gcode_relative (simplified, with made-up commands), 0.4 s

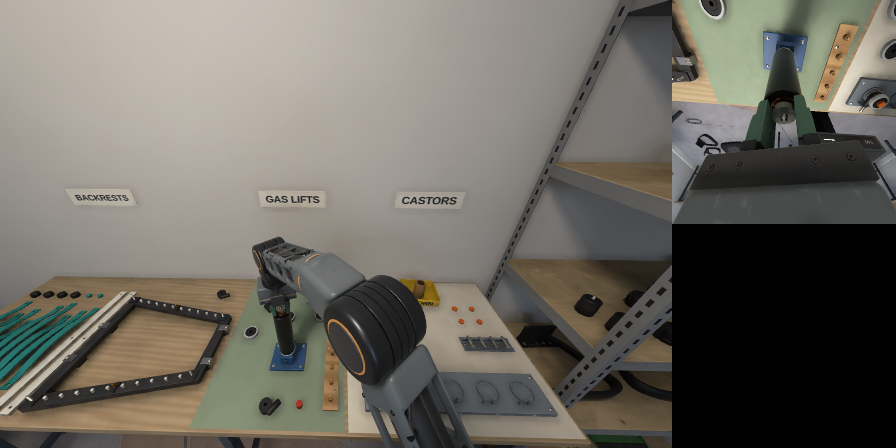R 468 336 247, 1 0 -100, 28 -96 0, 26. Base. Camera 31 169 766, 87 2 -49, 2 -100 0

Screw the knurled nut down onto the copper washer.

G91 G1 X-0.1 Y0.5 Z-0.1 A0.2 B0.2 C-48.0 S0.0
